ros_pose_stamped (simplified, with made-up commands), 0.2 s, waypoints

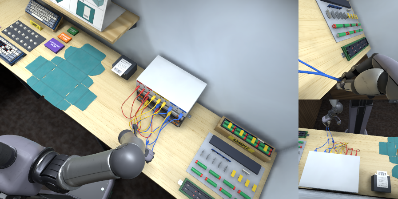R 273 -391 141, -11 1 -99, -2 -100 0, 0, tips 15 36 105, 19 43 106, 6 38 53, -8 36 47. Base. Camera 81 -424 1130, 44 12 -89, 36 -93 5
pose: {position: {x: 0.2730, y: -0.3914, z: 0.1414}, orientation: {x: -0.998, y: 0.008, z: 0.054, w: 0.002}}
gripper: {position: 0.0000}
thumb: {thumb_x: 0.0152, thumb_y: 0.0364, thumb_z: 0.1055}
index: {index_x: 0.0185, index_y: 0.0434, index_z: 0.1059}
middle: {middle_x: 0.0055, middle_y: 0.0378, middle_z: 0.0527}
ring: {ring_x: -0.0082, ring_y: 0.0359, ring_z: 0.0472}
base: {forward: 0.0000, left: 0.0000, turn_left: 0.000}

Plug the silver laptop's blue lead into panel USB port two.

pose: {position: {x: 0.2716, y: -0.4259, z: 0.1316}, orientation: {x: -0.999, y: -0.036, z: 0.027, w: 0.000}}
thumb: {thumb_x: 0.0136, thumb_y: 0.0521, thumb_z: 0.0996}
index: {index_x: 0.0162, index_y: 0.0293, index_z: 0.0998}
middle: {middle_x: 0.0055, middle_y: 0.0378, middle_z: 0.0526}
ring: {ring_x: -0.0082, ring_y: 0.0352, ring_z: 0.0478}
base: {forward: 0.0001, left: 0.0000, turn_left: 0.000}
